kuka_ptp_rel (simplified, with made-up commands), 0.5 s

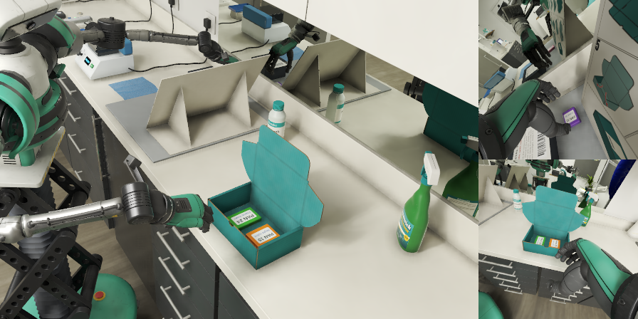R joints -8 80 12 105 112 -56 -8, 443 -336 200, -7 42 -91, 93 35 9, 50, tips 15 14 124, 21 79 125, 4 80 125, -13 79 122, -27 81 110. L joints 67 61 -69 56 57 -46 38, 600 585 90, 8 4 -100, -83 -55 -8, 62, tips 15 -8 125, 21 -85 125, 4 -85 125, -12 -86 122, -27 -88 109. Torso joints 361. Base. Camera 483 -1164 956, 8 81 -58, 100 -6 5

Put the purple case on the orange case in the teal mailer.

R: PTP_REL {A1 -0.36, A2 -0.31, A3 0.57, A4 0.06, A5 -0.23, A6 -0.26, A7 0.03}
R: GRIP(50.3)
L: PTP_REL {A1 -4.76, A2 -4.10, A3 -0.12, A4 -6.08, A5 -0.98, A6 6.43, A7 0.77}
L: GRIP(41.6)
L: SET_thumb({thumb_x -0.1, thumb_y -11.4, thumb_z 0.0})
L: SET_index({index_x 0.0, index_y 12.6, index_z 0.0})
L: SET_middle({middle_x 0.0, middle_y 12.5, middle_z 0.1})
L: SET_ring({ring_x 0.1, ring_y 13.0, ring_z 0.0})
L: SET_little({little_x 0.2, little_y 13.4, little_z 0.0})
